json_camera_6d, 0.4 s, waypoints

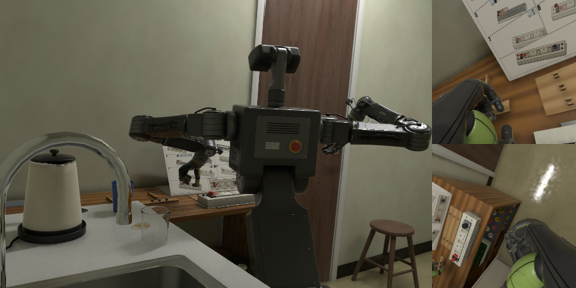R 464 -24 1826, -95 29 -9, 20 83 53, 96, tips 15 -12 123, 21 106 124, 4 106 125, -13 107 122, -28 104 102. L -115 190 1884, -7 99 15, 76 15 -63, 11, tips 18 -28 107, 18 -65 107, 7 -43 74, -10 -40 66, -21 -39 59. Base. Camera 534, 6 -99 -14
{"right": {"position": [0.464, -0.024, 1.826], "rotation": [-0.232, -0.482, 0.845, 0.203, 0.825, 0.527], "gripper": 0.096, "thumb": [0.015, -0.012, 0.123], "index": [0.021, 0.106, 0.124], "middle": [0.004, 0.106, 0.125], "ring": [-0.013, 0.107, 0.122], "little": [-0.028, 0.104, 0.102]}, "left": {"position": [-0.115, 0.190, 1.884], "rotation": [0.648, -0.075, 0.758, 0.758, 0.150, -0.634], "gripper": 0.011, "thumb": [0.018, -0.028, 0.107], "index": [0.018, -0.065, 0.107], "middle": [0.007, -0.043, 0.074], "ring": [-0.010, -0.040, 0.066], "little": [-0.021, -0.039, 0.059]}, "base": [0.000, 0.000, 0.000]}

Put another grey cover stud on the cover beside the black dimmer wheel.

{"right": {"position": [0.463, -0.025, 1.825], "rotation": [-0.232, -0.484, 0.844, 0.203, 0.824, 0.528], "gripper": 0.096, "thumb": [0.015, -0.012, 0.123], "index": [0.021, 0.106, 0.124], "middle": [0.004, 0.106, 0.125], "ring": [-0.013, 0.107, 0.122], "little": [-0.028, 0.104, 0.102]}, "left": {"position": [-0.210, 0.196, 1.884], "rotation": [0.477, -0.097, 0.874, 0.875, 0.152, -0.460], "gripper": 0.010, "thumb": [0.017, -0.028, 0.107], "index": [0.018, -0.065, 0.107], "middle": [0.007, -0.043, 0.074], "ring": [-0.010, -0.040, 0.065], "little": [-0.021, -0.039, 0.059]}, "base": [0.000, 0.000, 0.000]}
